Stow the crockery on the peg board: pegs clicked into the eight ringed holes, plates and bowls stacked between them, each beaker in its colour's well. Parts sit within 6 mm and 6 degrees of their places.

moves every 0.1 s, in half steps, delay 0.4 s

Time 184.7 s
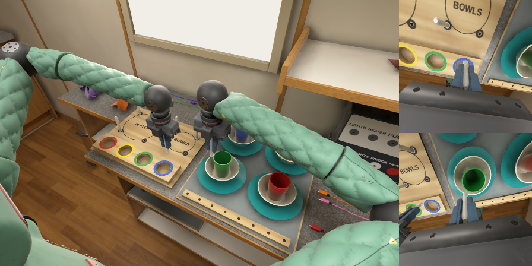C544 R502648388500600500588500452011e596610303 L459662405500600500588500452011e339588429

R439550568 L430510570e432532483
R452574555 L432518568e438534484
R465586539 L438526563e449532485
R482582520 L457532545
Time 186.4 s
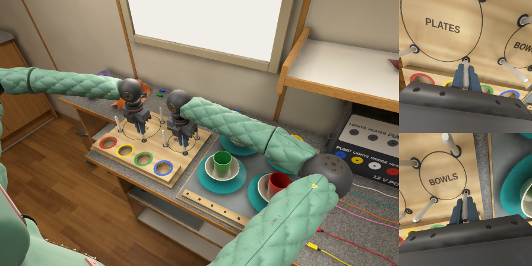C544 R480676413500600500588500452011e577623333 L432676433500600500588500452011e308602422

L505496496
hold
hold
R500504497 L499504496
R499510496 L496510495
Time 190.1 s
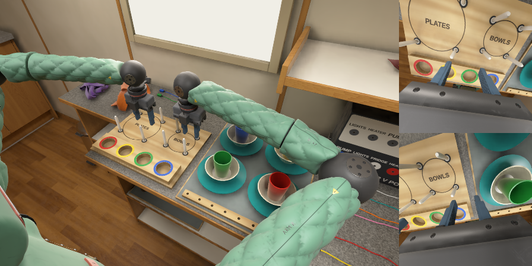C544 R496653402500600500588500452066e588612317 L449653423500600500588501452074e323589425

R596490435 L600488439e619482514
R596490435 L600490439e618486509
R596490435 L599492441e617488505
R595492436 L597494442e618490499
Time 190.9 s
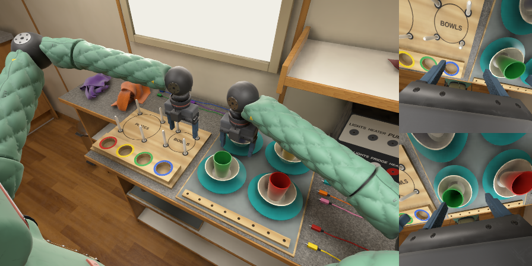C544 R534649378500600500588500452088e606615273 L488649401499600500588501453089e369577429

R575528449 L579528451e601520488
R548534467 L550534470e567524494
R522530482 L523532487
R502518496 L503518497
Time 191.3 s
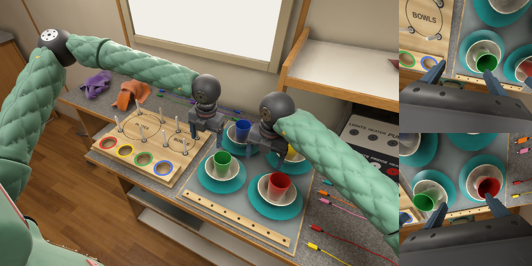C544 R554650365500600500588500452088e609618252 L508650389499600500588501452089e392576426

hold
L496498498
hold
hold
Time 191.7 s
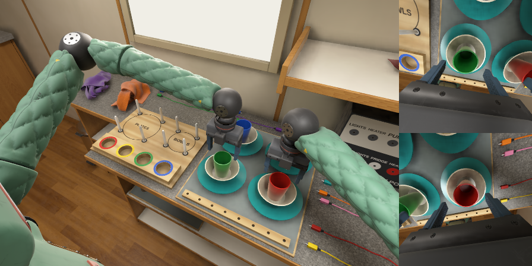C544 R563658359500600500588500452088e610621244 L518658384499600500588501453089e401579425

R499498498
R497498500 L496498501
R496498501 L493498501
hold
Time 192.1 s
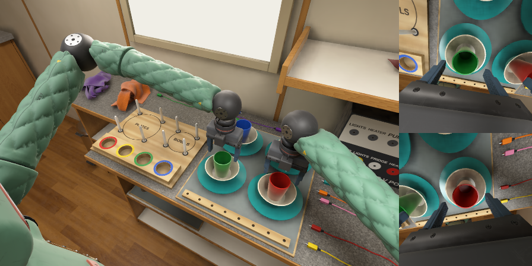C544 R563658359500600500588500452088e610621243 L518658383500600500588500452089e401579425

R494496499
hold
hold
R500508500 L500508503
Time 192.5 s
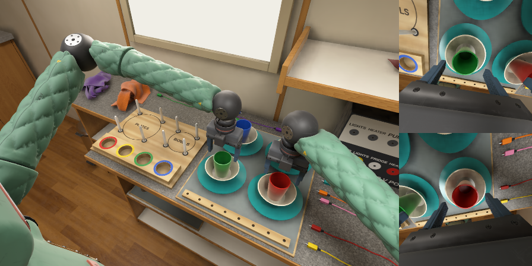C544 R563658359500600500588500452088e610621244 L517658383500600500588500452089e400579425

R501522502 L501522504
R500540500 L501542504
R500552500 L498552501
R499544498 L497544500
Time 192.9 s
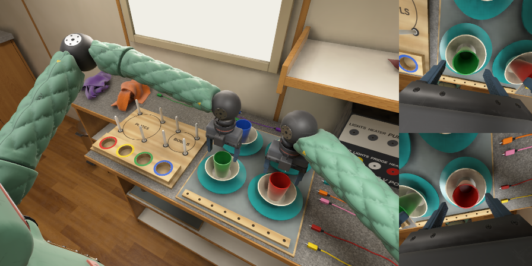C544 R563658359500600500588500452088e610621244 L518658383500600500588500452089e401580425

R499530498500500500500 L496530498e511518504
R496512498 L497514500
hold
hold
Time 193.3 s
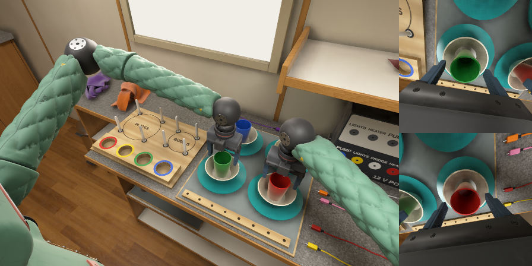C544 R564668359500600500588500452088e610625243 L518668384499600500588501452089e402585427

R497496500500500500475 L497496500502502499475
hold
hold
hold
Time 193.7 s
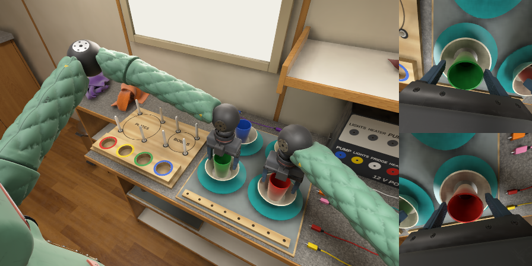C544 R563670359500600500588500452088e610626243 L518670384499600500588500452089e403585427

hold
hold
R497494500500500500496 L497494497499500498496
R497482500 L497484497
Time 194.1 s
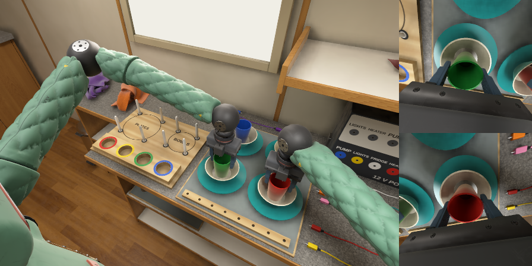C544 R563670359500600500588500452067e610626243 L518670384500600501588500452067e403585427

R493464501 L494470499
R478440505e499478527 L486448501
R458422508e499472540 L473434504
R433424516e499474555 L451438509
R414436521e495478573 L430452516
R404452524e493480580 L414472521
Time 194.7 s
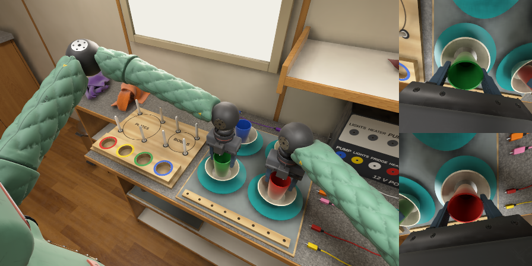C544 R563666359500600500588500452067e610623244 L518666384500600500588500452067e400582427

R396462525e490478586 L406482520
R395472526e486484591 L401494518
R392474526e483482594 L400494520
R394478525e477480596 L400496520
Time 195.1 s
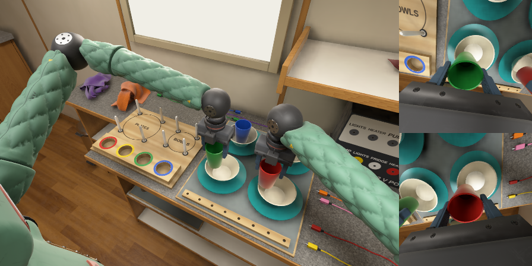C544 R546651364500600500588500452067e609617257 L504655388501600500588499452067e386578428

R394478525 L400494520
R392478526 L400494520e403516499
R392480526 L398498521e402520494
R395482526 L401500521e403522491
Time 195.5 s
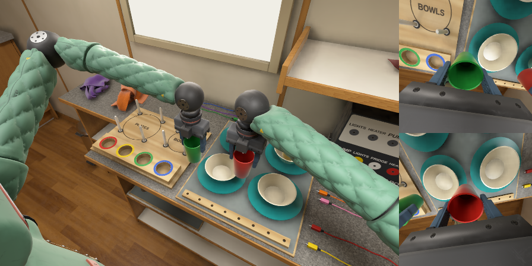C544 R527647368500600500588500452067e605612276 L487655391501600500587499452067e365579429

R392486526 L400504520e400528488
R392492526 L403510520e401532485
R394498525 L404516519e404538483
R404510524 L417528516e418540484
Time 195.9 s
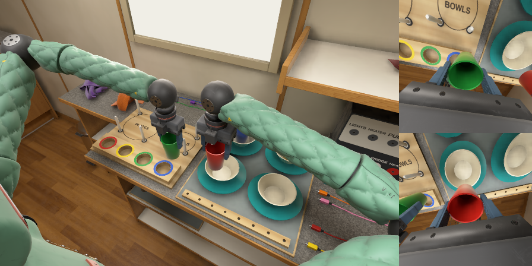C544 R505643374500600500588500452067e598606296 L466654395501600500588499452067e342581428

R416522520 L430538513
R449530510 L459536507
R477528503 L484528503
R496518498 L497516497
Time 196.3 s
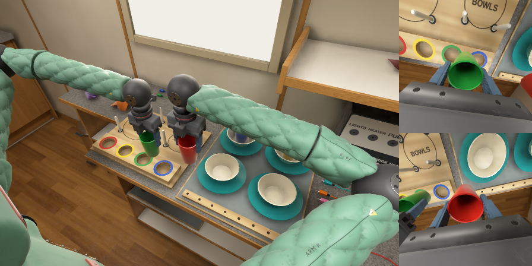C544 R480643380500600500588499452067e587603316 L444658400501600500588499452067e321588423

hold
hold
hold
hold
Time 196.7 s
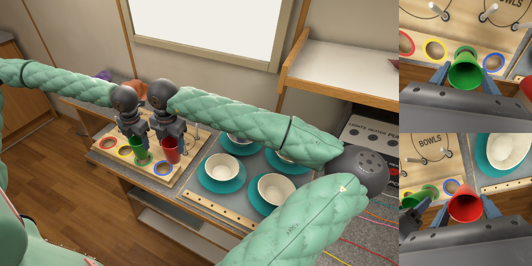C544 R473649382500600500588500452067e583605322 L438665402501600500588500452067e315593423

hold
L505496496
R503496495 L506496495
R503496495 L506496495
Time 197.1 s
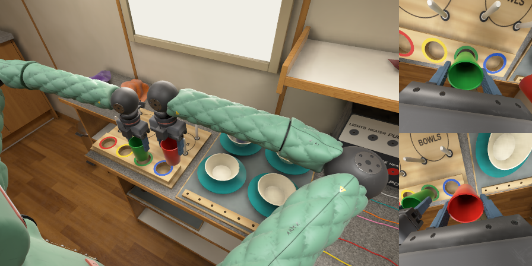C544 R473649382500600500588500452067e583605323 L438665402501600500588499452067e315593422

hold
hold
hold
L499506498
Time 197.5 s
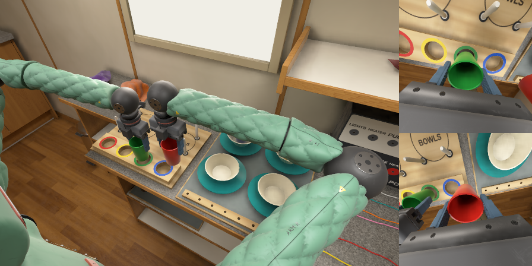C544 R473648382500600500588500452067e583605322 L438665401501600500588500452067e316593423

L497516500
L497528500
L499534498e513514507
L500530497
L502520496500500500515
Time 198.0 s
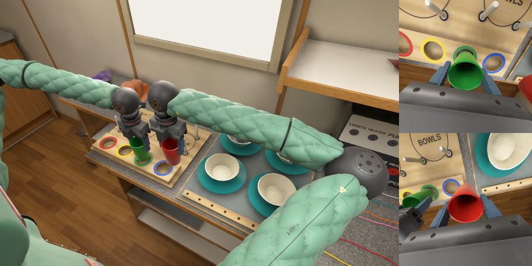C544 R473648382500600500588500452067e583605322 L438667402501600500588499452067e316594423

L500508497
hold
hold
R500496497 L502494499
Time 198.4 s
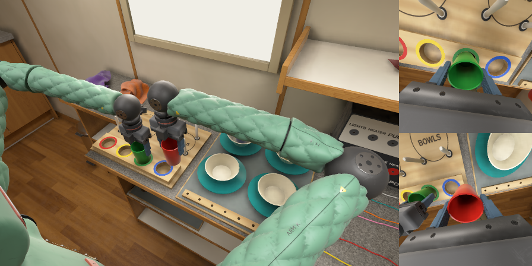C544 R473648382500600500588500452067e583605322 L438673402501600500588500452067e316596424

R500488497 L502480499
R499478498 L500462497
R488468504 L497442500
R472466513 L491432508e487478487
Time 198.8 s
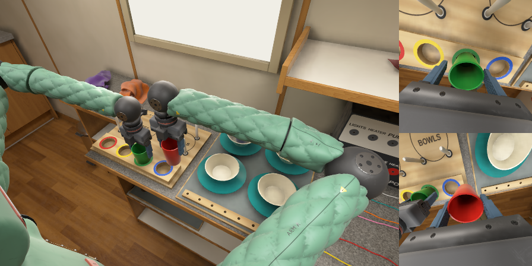C544 R473648382500600500588500452067e583605322 L438674402501600500588499452082e316596424

R449472523e458478547 L470430530
R434482533 L446442551
R425492538 L429456568
R422498540 L422470576
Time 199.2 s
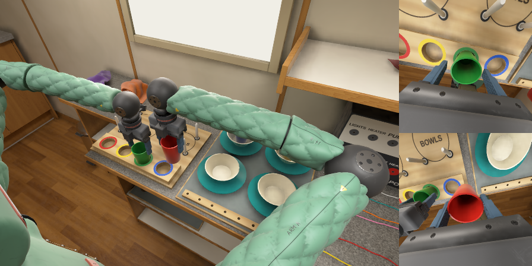C544 R471643384500600500588500452067e581602325 L437664403501600500588500452082e314593422

R425504541 L422478579e430530464
R426506539 L424484575e441526465
R427508537 L424486575e444526466
R425508538 L421490577
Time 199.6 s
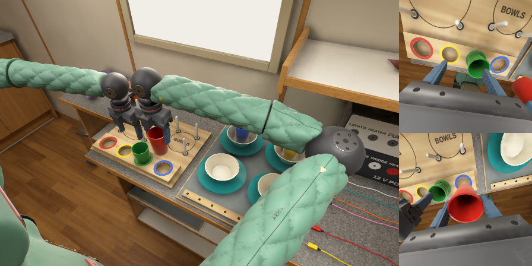C544 R456642392500600499588499452067e568599338 L424654416501600500588499452082e298596414

R423512539 L419492581
R423514539 L421496580
R423514539e425508551 L421500580e467524475
R425514538e421506549 L419502578
